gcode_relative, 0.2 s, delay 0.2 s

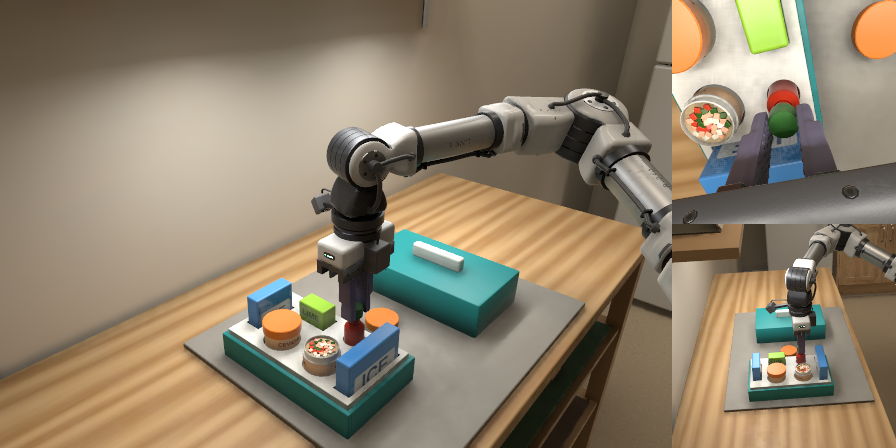R 661 143 977, -1 -1 -100, 8 -100 1, 22. Base. Camera 229 606 1413, 64 -63 -43, -69 -72 1

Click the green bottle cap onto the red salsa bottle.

G91 G1 X-0.3 Y0.0 Z-8.0 A0.0 B0.0 C0.0 S0.0
